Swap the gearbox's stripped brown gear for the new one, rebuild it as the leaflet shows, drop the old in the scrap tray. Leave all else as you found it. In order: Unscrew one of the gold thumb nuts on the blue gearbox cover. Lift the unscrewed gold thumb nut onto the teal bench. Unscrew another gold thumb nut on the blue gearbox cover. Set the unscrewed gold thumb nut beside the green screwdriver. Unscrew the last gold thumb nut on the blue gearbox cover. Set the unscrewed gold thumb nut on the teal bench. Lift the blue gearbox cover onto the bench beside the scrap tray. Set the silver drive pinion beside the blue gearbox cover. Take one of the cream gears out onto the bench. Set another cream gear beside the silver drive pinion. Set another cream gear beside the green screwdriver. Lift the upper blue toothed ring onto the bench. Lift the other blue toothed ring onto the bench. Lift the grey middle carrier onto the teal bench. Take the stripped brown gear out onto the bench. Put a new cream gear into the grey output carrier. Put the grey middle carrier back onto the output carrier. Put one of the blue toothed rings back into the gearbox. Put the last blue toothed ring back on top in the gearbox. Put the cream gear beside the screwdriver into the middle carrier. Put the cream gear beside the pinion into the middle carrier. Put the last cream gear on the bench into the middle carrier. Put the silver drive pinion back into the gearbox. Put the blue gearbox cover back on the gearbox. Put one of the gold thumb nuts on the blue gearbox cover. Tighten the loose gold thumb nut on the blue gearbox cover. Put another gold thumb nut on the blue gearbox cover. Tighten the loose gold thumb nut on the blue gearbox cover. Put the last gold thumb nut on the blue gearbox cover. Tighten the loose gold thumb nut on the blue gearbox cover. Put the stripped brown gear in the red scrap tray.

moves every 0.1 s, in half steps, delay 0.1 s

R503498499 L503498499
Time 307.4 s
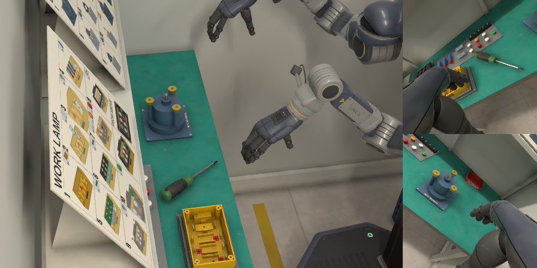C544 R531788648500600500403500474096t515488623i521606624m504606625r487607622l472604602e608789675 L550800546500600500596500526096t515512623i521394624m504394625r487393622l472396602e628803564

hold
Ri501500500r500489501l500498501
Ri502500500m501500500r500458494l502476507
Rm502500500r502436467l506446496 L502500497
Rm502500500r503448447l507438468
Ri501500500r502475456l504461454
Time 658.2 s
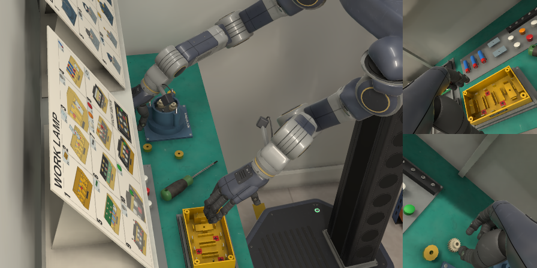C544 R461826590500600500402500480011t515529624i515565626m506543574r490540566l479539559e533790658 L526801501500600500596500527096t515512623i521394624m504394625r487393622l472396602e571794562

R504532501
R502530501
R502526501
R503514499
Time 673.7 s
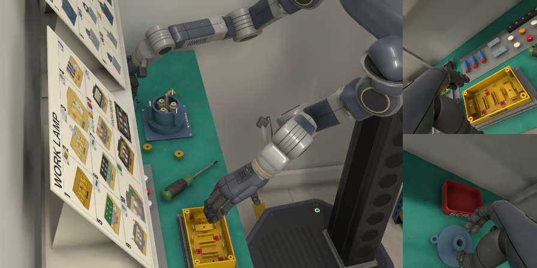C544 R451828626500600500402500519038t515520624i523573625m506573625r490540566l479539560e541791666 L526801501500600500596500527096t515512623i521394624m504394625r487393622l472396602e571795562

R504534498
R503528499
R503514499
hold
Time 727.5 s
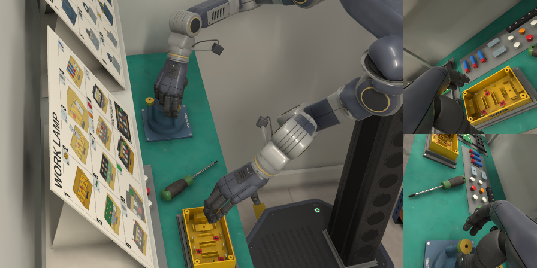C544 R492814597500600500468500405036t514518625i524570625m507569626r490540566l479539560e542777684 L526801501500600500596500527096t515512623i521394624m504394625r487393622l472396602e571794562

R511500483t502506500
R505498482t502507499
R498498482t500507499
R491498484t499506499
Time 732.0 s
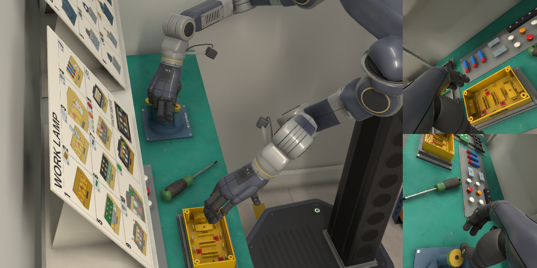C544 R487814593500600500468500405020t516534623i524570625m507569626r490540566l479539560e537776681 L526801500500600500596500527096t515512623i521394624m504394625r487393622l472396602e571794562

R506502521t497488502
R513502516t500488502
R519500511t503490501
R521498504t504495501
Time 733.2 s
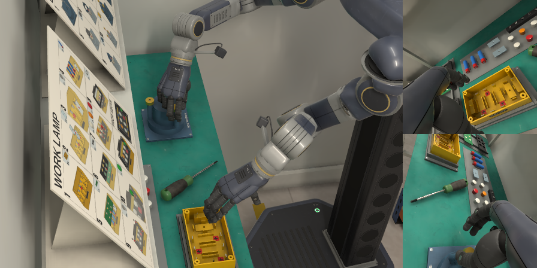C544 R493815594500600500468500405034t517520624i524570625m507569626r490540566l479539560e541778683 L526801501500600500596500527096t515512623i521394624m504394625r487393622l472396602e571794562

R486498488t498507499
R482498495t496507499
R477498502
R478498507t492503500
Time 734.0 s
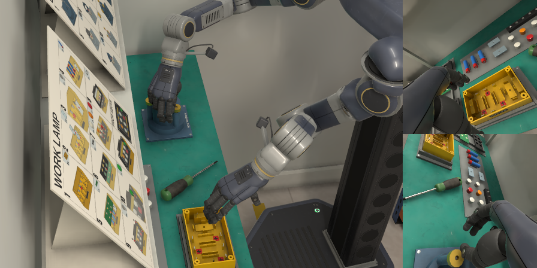C544 R487815593500600500468500405021t514533623i524570625m507569626r490540566l479539560e537776681 L526801500500600500596500527096t515512623i521394624m504394625r487393622l472396602e571795562

R504500522t498489502
R513500516t501489502
R518500509t503493501
R519500503t504496500
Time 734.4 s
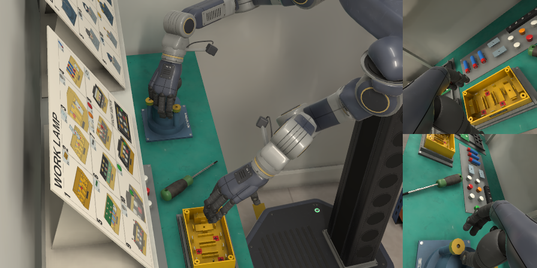C544 R488815597500600500468500405032t509522625i524570625m507569626r490540566l479539560e540777683 L526801501500600500596500527096t515512623i521394624m504394625r487393622l472396602e571795562

R520498499t505499500
R521498494t504501500
R519498493t505503500
R508498506t503505500
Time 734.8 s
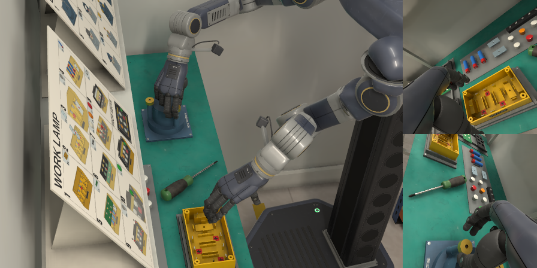C544 R491815597500600500468500405036t513518625i524570625m507569626r490540566l479539560e542778684 L526801501500600500596500527096t515512623i521394624m504394625r487393622l472396602e571795562

R499500519t502506500e508492510
R499500516
R500498507t499502500
hold
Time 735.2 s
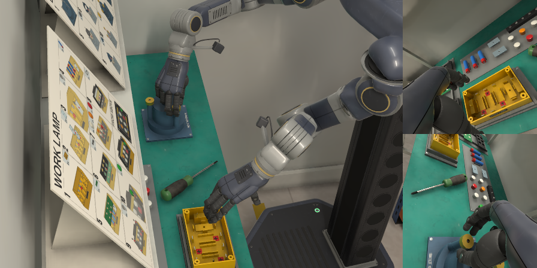C544 R492815600500600500468500405030t516524625i524570625m507569626r490540566l479539560e544777685 L526801501500600500596500527096t515512623i521394624m504394625r487393622l472396602e571794562

hold
R491498496
R481498492
R493500488
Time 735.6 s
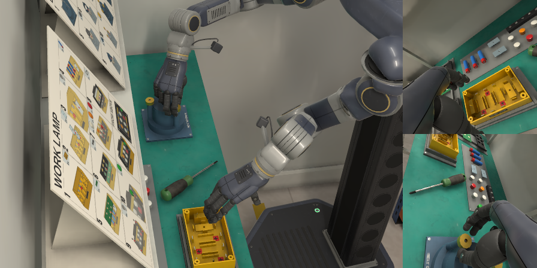C544 R490815600500600500468500405030t515524625i524570625m507569626r490540566l479539560e543777685 L526801501500600500596500527096t515512623i521394624m504394625r487393622l472396602e571794562

R512500486
R520498484t501502499
R522498486t503504499
R519500482t504506499
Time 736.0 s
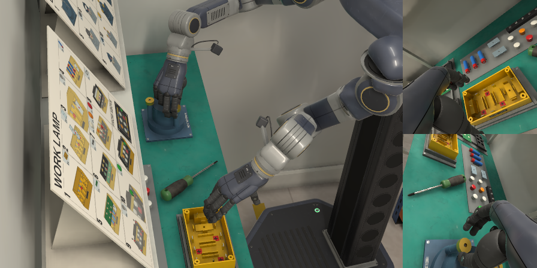C544 R491815598500600500468500405035t512519625i524570625m507569626r490540566l479539560e542777684 L526801501500600500596500527096t515512623i521394624m504394625r487393622l472396602e571794562

R513500480t504508499
R506498477t504509499
R498498477t502510499
R491498482t500510498
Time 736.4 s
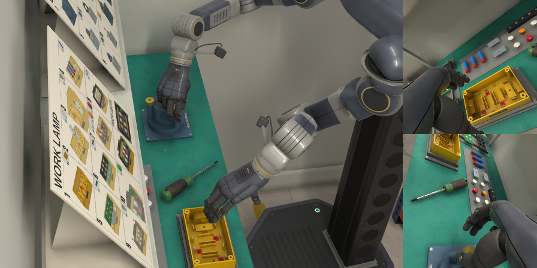C544 R493815594500600500468500405034t518521625i524570625m507569626r490540566l479539560e541778683 L526801501500600500596500527096t515512623i521394624m504394625r487393622l472396602e571794562

R486498488t498509498
R482498495t496506499
R480500501
R481500507t494499500
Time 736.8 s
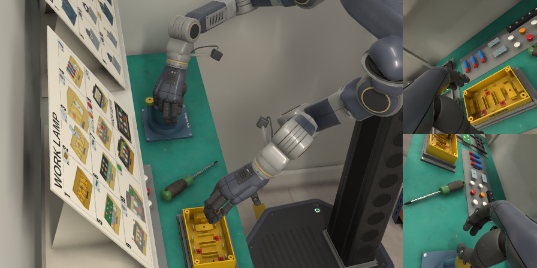C544 R490815592500600500468500405023t519531623i524570625m507569626r490540566l479539560e538778680 L526801500500600500596500527096t515512623i521394624m504394625r487393622l472396602e571794562

R484500513t494496501
R488500518t494494501
R491500521t495491502
R500502522t496489502
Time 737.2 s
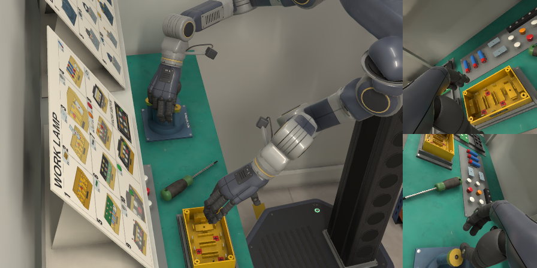C544 R487815593500600500468500405021t515534623i524570625m507569626r490540566l479539560e538777680 L526801500500600500596500527096t515512623i521394624m504394625r487393622l472396602e571794562

R508502520t498488502e511496512
R516502516t500487502
R519500511t503489501
R522500503t504493501
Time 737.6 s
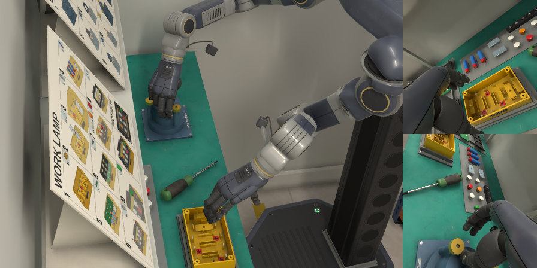C544 R488815597500600500468500405032t510522624i524570625m507569626r490540566l479539560e540776683 L526801501500600500596500527096t515512623i521394624m504394625r487393622l472396602e571794562

R521498502t504498500
R517498507t504501500
R512500515t503505500
R507500512t501506500
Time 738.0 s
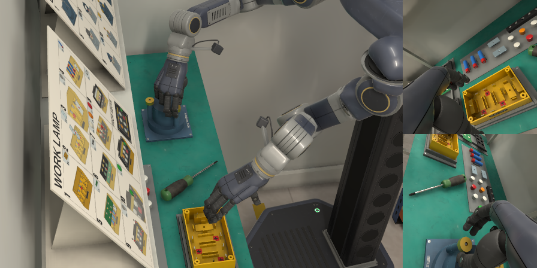C544 R491815599500600500468500405036t515518625i524570625m507569626r490540566l479539560e543777684 L526801501500600500596500527096t515512623i521394624m504394625r487393622l472396602e571794562

hold
hold
hold
R501498498500496500500
R501498498500486500500
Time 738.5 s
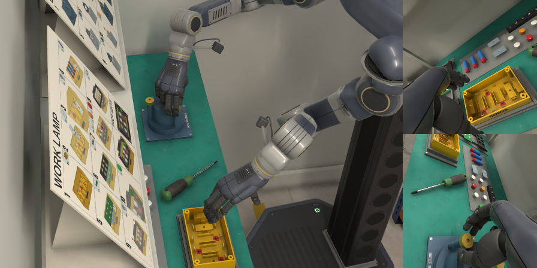C544 R492815600500600500468500405030t515524625i524570625m507569626r490540566l479539560e544778685 L526801501500600500596500527096t515512623i521394624m504394625r487393622l472396602e571794562

R502500501500456500500
R502500501500426500500
R501498498500404500500
R501498498500402500500e425464457
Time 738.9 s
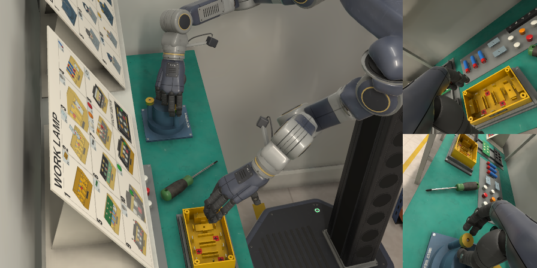C544 R492815600500600500491500400030t515524625i524570625m507569626r490540566l479539560e539775683 L526801501500600500596500527096t515512623i521394624m504394625r487393622l472396602e571794562

R502496497499436502500
hold
R504498501500496500500
R503500502
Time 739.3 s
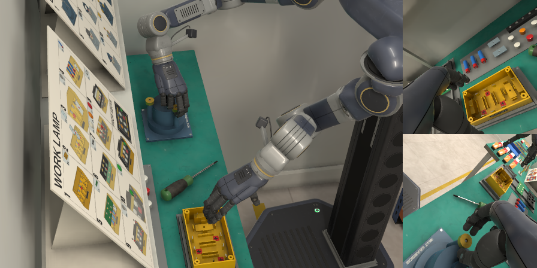C544 R491815600500600500545500411030t515524625i524570625m507569626r490540566l479539560e529770677 L526801500500600500596500527096t515512623i521394624m504394625r487393622l472396602e571795562

hold
hold
hold
R503498499500502500500t500506500i500495500m500494500
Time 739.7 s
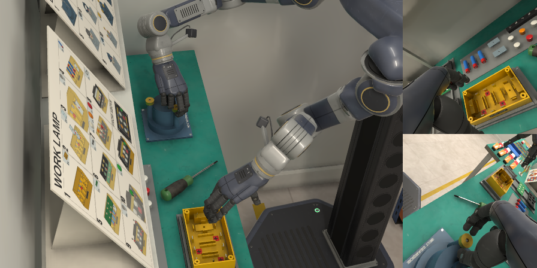C544 R491815600500600500545500411030t515524625i524570625m507569626r490540566l479539560e529770677 L526801501500600500596500527096t515512623i521394624m504394625r487393622l472396602e571795562

R503498499500504500500
R503500499500506500500t500506500i500494500
R503500499500514500500t500505499i499498500m500498499
R503500499502544501500t501513496i499495498m499495497r500501498l500500498
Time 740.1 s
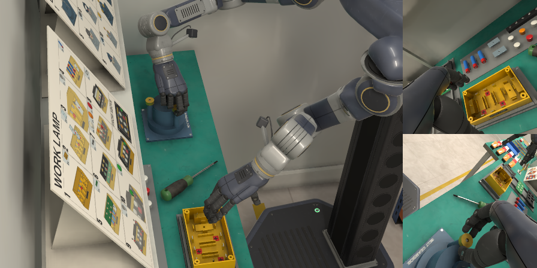C544 R491815600500600500543500410021t515528625i524565626m507564626r490540566l479539560e529771677 L526801501500600500596500527096t515512623i521394624m504394625r487393622l472396602e571795562

R504500498502576501500t501515495i499495498m499494497r500500497l501500497e552520537
R504498498500592500500t502513496
R504498498500598500500t503516495i499493498m500494498r500500497l501501497
R502498497500600500500t505523491i498489496m500490496r500500497
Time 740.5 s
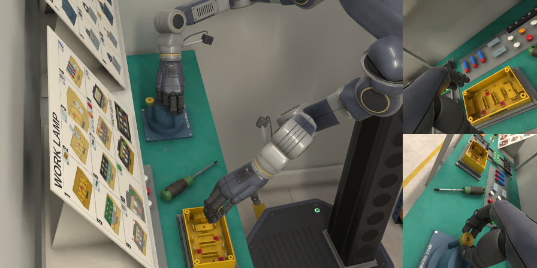C544 R491815600500600501504501400017t514531624i523563625m506562624r490540564l479539558e539774684 L526801501500600500596500527096t515512623i521394624m504394625r487393622l472396602e571795562

R503498495499600502500l500500498
R503498495501602503500t505523491i498488496m500489496r500500497l500500498
R502496494501604503500l500500498
R501496496500606500500t505523492r500501497l500501498
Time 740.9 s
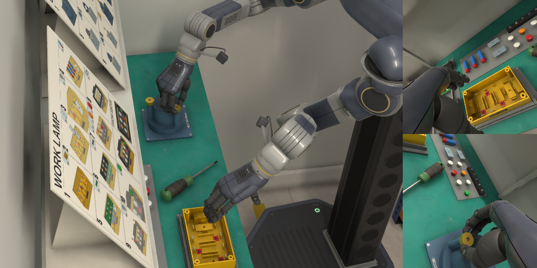C544 R492815600501600501428501430016t514532624i523563625m506562624r490540560l479539555e548783684 L526801501500600500596500527096t515512623i521394624m504394625r487393622l472396602e571795562

R501496496500610500500t505522492i499490497m499491496l500501498
R501496496502612501500t505520494i499491498m499492497r500501498l500501498e460538404
R499498497502612501500t506517495i499493498m499493497
R501496498503586502500t507515496i499495499m500494498r500501499l500501499
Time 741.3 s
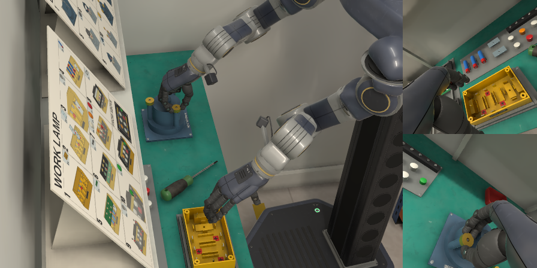C544 R492815600501600499400501504016t512531624i523562625m506562625r490541557l478541552e545794666 L526801501500600500596500527096t515512623i521394624m504394625r487393622l472396602e571794562

R503496499503542502500t509512497i500498499m500496498
R500498500502512501500t504509498i500497500m500496499r499501499
Rt502506499i500499500m500497499r499501499
Rt502505499r500501500
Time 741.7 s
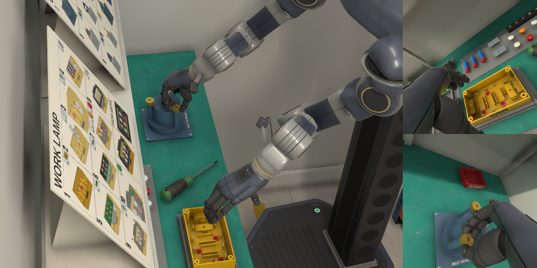C544 R492815600500600500409500542014t513532624i524561625m506561625r490542556l478542551e541796656 L526801500500600500596500527096t515512623i521394624m504394625r487393622l472396602e571794562

R500500500500502500500t502503499i500499499m500498499
Rt501501500i500500499m500500499r500499500
R501492498t501500500i500501500m500501500r500499500
R501478498t501497500i500504500m500504500r500499501e479488498
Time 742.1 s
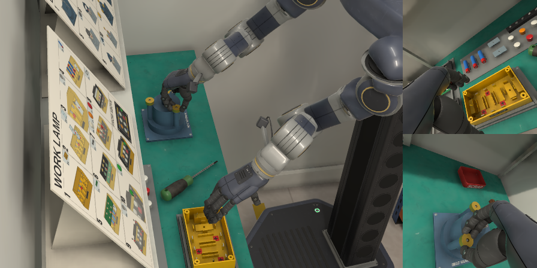C544 R491815600500600500409500543015t512531624i524561625m506561625r490543556l478542551e541796656 L526801500500600500596500527096t515512623i521394624m504394625r487393622l472396602e571794562

R503474499500498500500t501496499i500505500m500505500
R502478501t501494499i500506500m500507500r500499504l501498502
R502478504500494500500t501495500i500505501l500498505
R501472506500486500500t501497501m500503501l500499504
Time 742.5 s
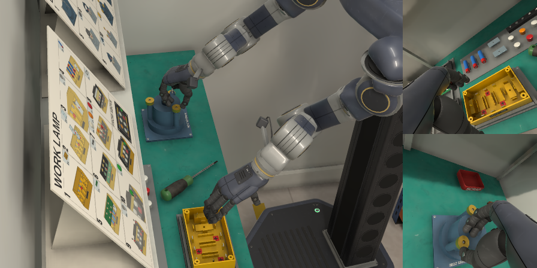C544 R491811600500600500409500542022t513528624i524565624m506565624r490542557l478542551e537794655 L526801500500600500596500527096t515512623i521394624m504394625r487393622l472396602e571794562

R501470513500478500500t501499501r500500505l500499503
R500474522500470500500i500501500l500500502
R499484531500464500500r500500504
R498492535500464500500l500500502e534496554
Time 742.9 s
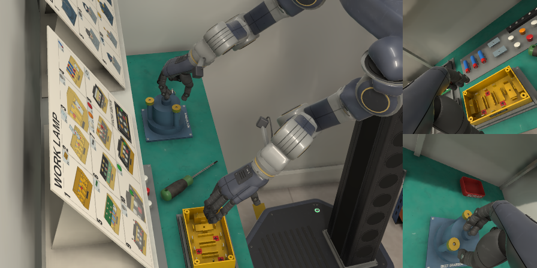C544 R491805603500600500404500527031t514524624i524569625m506570625r490540563l478539556e538793660 L526801500500600500596500527096t515512623i521394624m504394625r487393622l472396602e571794562

R498500535500464500500r500500502e539496553
R497504534500464500500l500500502e548498547
R497508537500464500500e555500544
R499510538500466500500l501500501e557498540
